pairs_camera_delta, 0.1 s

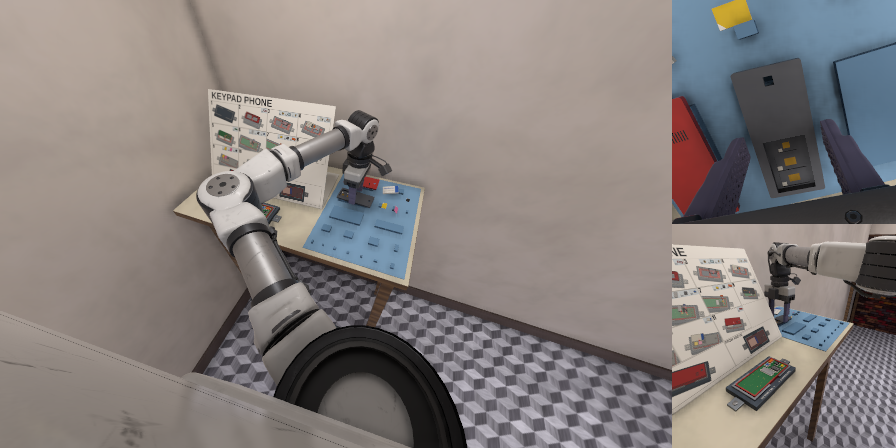R 65 -99 733, -1 64 77, -41 70 -59, 59. Camera 528, 0 -64 -77

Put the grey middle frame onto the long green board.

position x=+0 y=+4 z=+5 rotation rx=+0.1 ry=+0.0 rz=+0.0
